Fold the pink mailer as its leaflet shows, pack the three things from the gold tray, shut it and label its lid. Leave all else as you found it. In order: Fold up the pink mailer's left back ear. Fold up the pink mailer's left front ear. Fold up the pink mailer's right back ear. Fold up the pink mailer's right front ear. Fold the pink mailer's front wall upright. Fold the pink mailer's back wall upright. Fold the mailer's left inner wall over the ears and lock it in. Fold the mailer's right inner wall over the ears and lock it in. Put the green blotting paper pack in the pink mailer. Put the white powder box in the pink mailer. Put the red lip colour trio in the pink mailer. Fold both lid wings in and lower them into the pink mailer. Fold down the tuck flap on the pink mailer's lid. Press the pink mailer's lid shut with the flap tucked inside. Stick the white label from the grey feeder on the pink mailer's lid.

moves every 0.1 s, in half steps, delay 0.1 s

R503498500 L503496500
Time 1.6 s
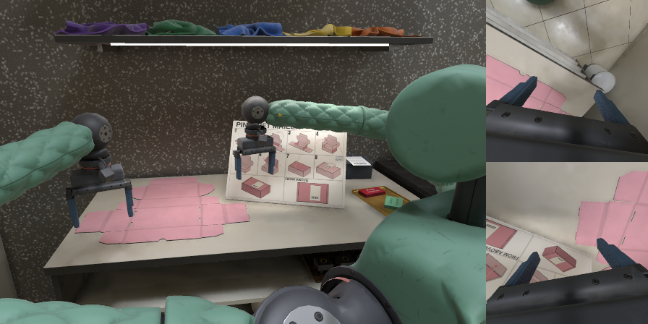C519 R507600496500600500410500456110e633561499 L413599419500600500410500457110e382563298

B496503500
B487510500
R502494494 L502496494 B476519500
B466527500
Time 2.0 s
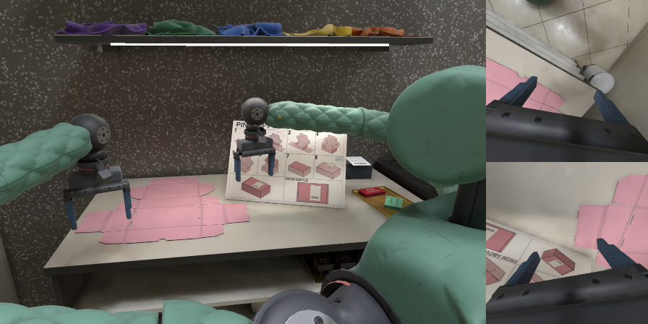C519 R506601490500600500410500456110e631560492 L412600413500600499410500457110e381564290

B460532500
B458534500
B460532500
B468526500
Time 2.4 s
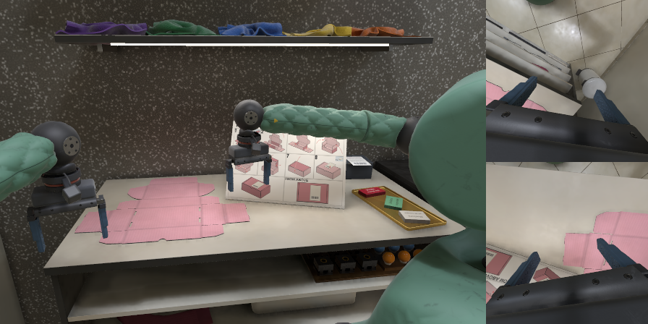C519 R501599468501600501410501456110e627560475 L407599391500600500410500457110e377564273

B476519500
B489509500
hold
hold
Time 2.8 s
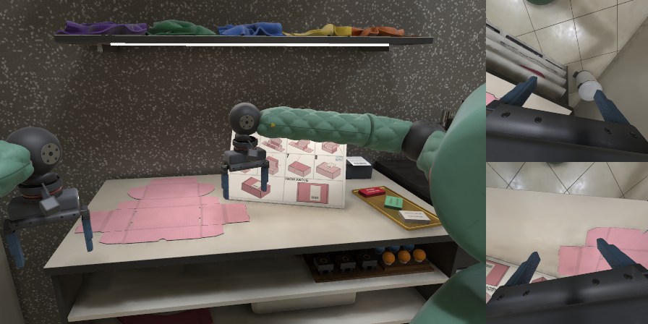C519 R499600459500600501410501456110e625561463 L404599382500600500410500457110e373563263

hold
hold
hold
hold
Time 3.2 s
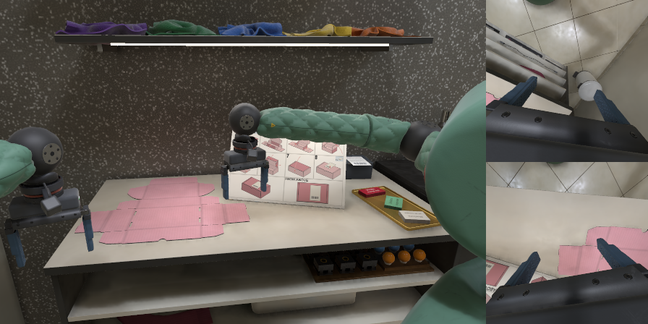C519 R498600459500600500410501456110e624560463 L404599382500600500410500457110e374563261

hold
R499502502500504500488 L509502539500504500495
R493506500500508500471 L516504578500508500488
R487510501500510500500 L522508607500510500500
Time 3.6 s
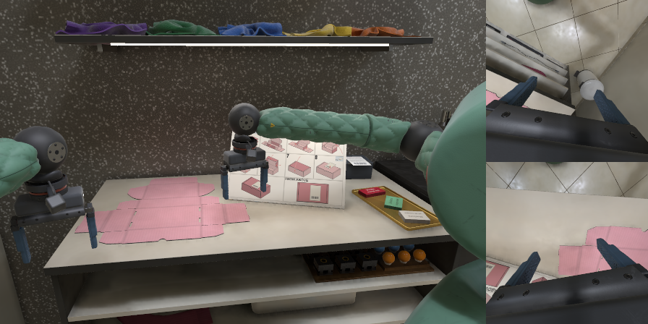C519 R498600459501600501409501458099e624561463 L406600388500600500409500459101e373562265

R484510501500512500476 L526510622500512500493e508466629
R484508501499512502500 L525510626502512501500e516464635
R487510501500512503484 L525510626502512501493
R486510499502512501500 L527510630502512501500
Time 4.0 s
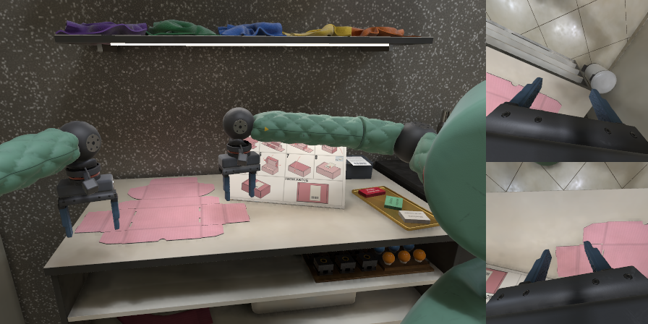C519 R494604460500600500405500468047e620562463 L411603419501600499405500468084e376554297

R484510501500512500483 L526510632502512501492e534488641
R484510501500512500500 L524510631502512501500
R486512499500514500483 L525510629502512501493
R486512499499514502500 L524510628502512501500e553508632
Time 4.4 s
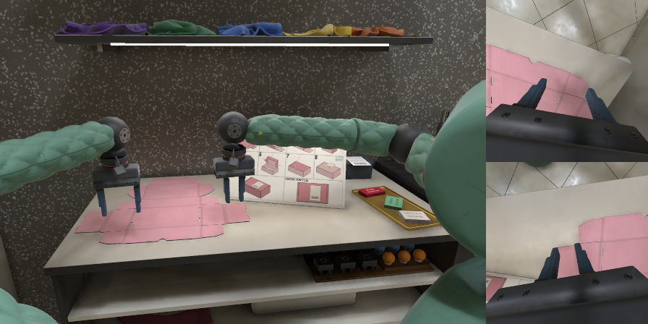C519 R490606460500600500403500476021e617562463 L415606445500600499403500476069e382551319

R486512499499512502488 L525512626502514501495e560510632
R487518501500510500500 L523522612503512502500e556520617
R490526500502508501500 L517538586503508502500e547530593
R494542498 L509560553e530540564
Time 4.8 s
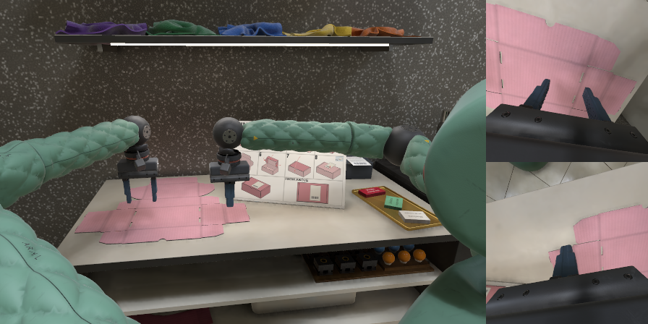C519 R487611461500600500401500485000e613564463 L420611471500600499401500485064e393552344

R500552497500502500500 L504574522502502501500e514548539
R501554498 L500566503e504544522
R501550498 L501550498e503536517
R504536498 L501532498e506528516
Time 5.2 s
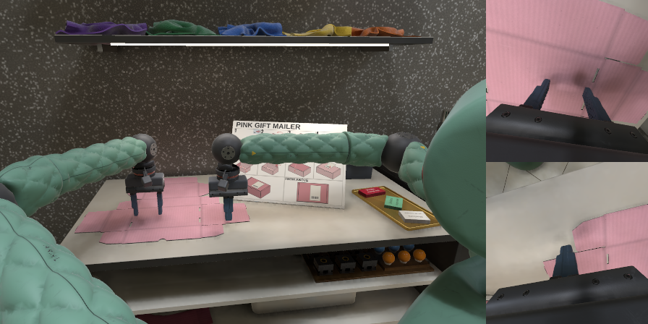C519 R486623461500600500401500486000e613569464 L421626476500600500401500486064e396559351

R504522498 L501518498e507522517
R503510500 L501508498500500500500e508514516
Le508514516
R500498500
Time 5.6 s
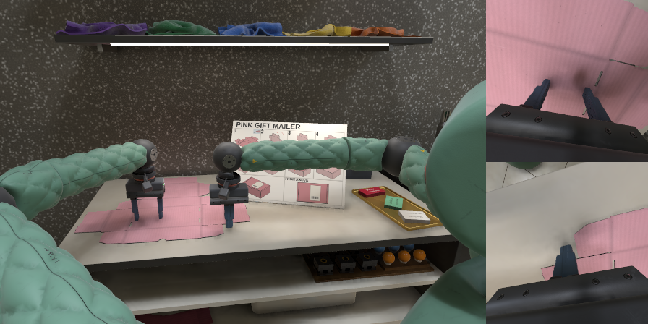C519 R486627461500600500401500486000e613572465 L421629476500600500401500486064e396561352

hold
hold
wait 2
R502494497
hold
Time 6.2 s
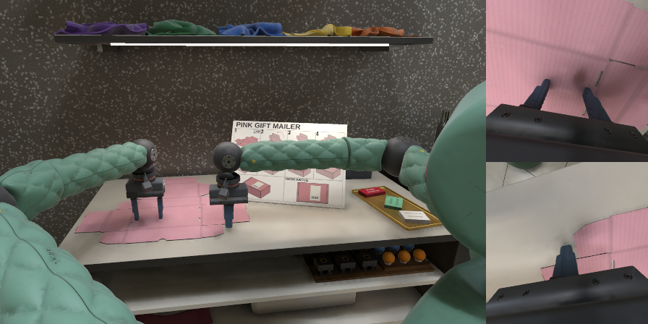C519 R486627461500600500401500486000e613572465 L421629476500600500401500486064e396561352

hold
hold
R499512502 L502516501
R495524504500502500500 L501522506
R490518503 L501524506
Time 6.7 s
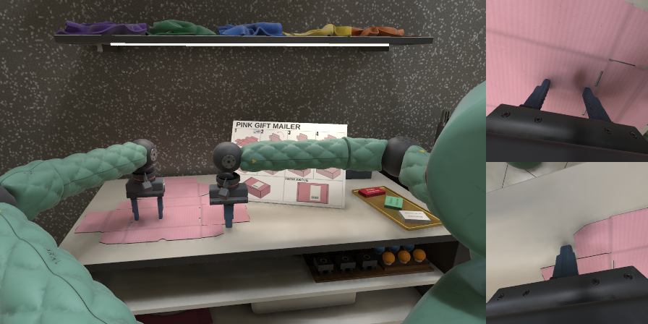C519 R486629461500600500401500486000e612574465 L421629476500600500401500486064e396562352

R487502501
R486486499
R488468499499500504500
R481452499498500516500
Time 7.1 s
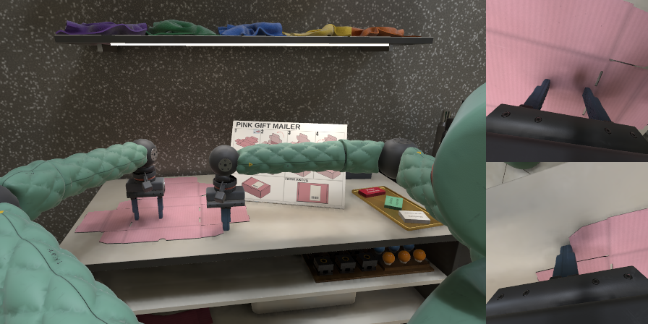C519 R484629461501600500401501487000e610574465 L421629476500600500401500486064e396562353

R471450496498500530500
R457454494496500539500
R449464493495500534500e506520502 L503524500
R440476491498500513500 L501524498500500500500
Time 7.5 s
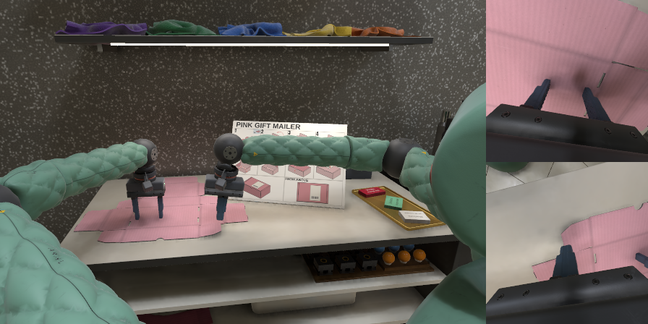C519 R478620460482598498402482487000e613574465 L421629477500600500401500487063e396562353

R434492489500500493500
R434508489504500478500
R443520491505500469500
R456528493505500472500
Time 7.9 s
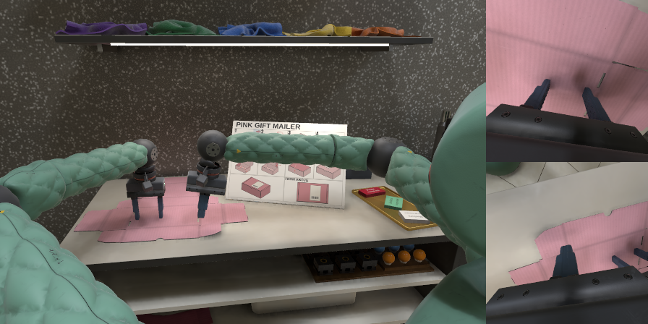C519 R464618458484599497402484487000e598572464 L421629477500600500401500487063e396562353

R469532495504500481500
R484530496
R494522498501500498500
R500514500
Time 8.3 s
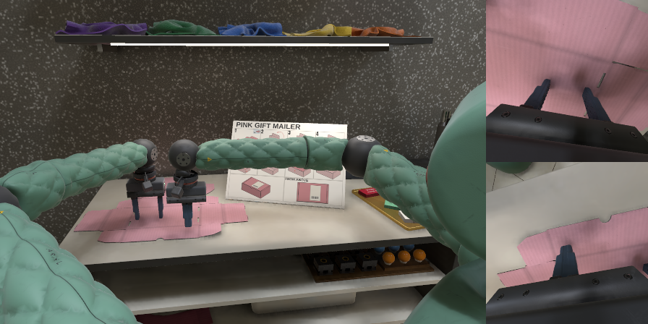C519 R456625457500600500401500487000e583571460 L421629477500600500401500487063e397562353

R500508500
hold
R502494501
R502468511
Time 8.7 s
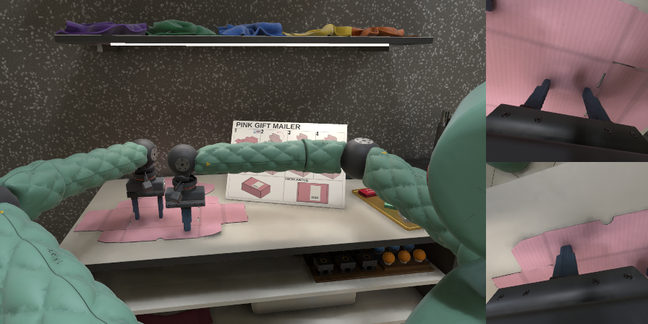C519 R455628457500600500401500487000e582572460 L421629477500600500401500487063e396562353

R502446524
R512444541
R528454557
R545476572
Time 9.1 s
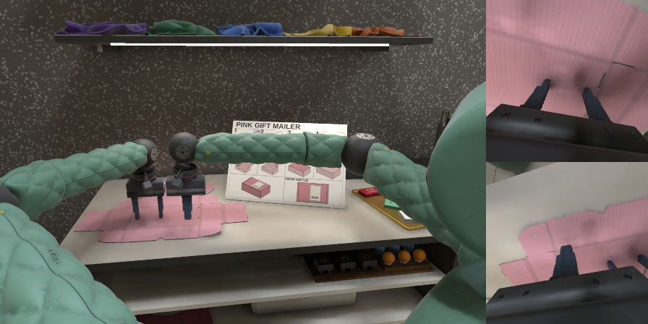C519 R457618464500600500401500487000e585568461 L421629477500600500401500487063e396562353

R554496579e536502509
R561506583
R561506583
R555512584
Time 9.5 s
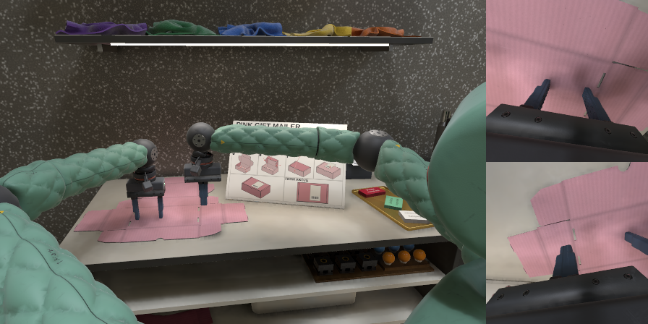C519 R467617480500600500401500487000e593567462 L421629477500600500401500487063e396562353

R550518585
R536528580
R527534576
R517534559
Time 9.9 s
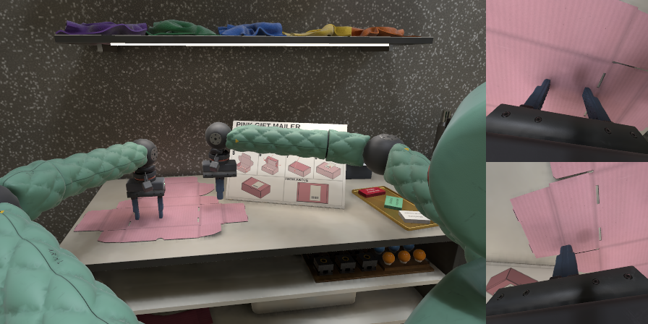C519 R478621498500600500401500487000e600571464 L421629477500600500401500487063e396562353

R508528537
R500526517
R498522503
R491512499
